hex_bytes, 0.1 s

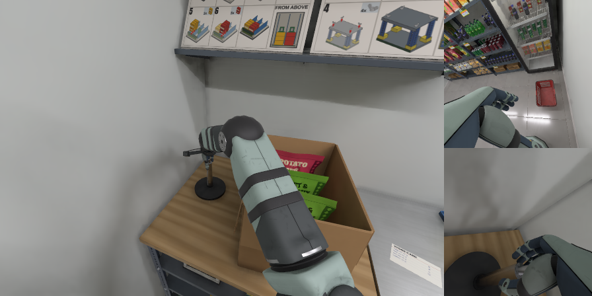R -64 514 664, 1 100 0, -8 0 100, 35, tips 13 16 105, 18 63 105, 3 63 105, -11 64 102. L -432 116 -337, -30 93 21, -29 -30 91, 81, tips 13 10 103, 18 -89 104, 3 -89 105, -11 -90 102. Base. Head -47 33. Camera 1575, 0 54 84, 100 0 0

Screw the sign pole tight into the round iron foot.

7F57EF80680F819710A238017E380080081280080081E800800800800800800800800800800000800800800800800800800800800800800800800800800800800
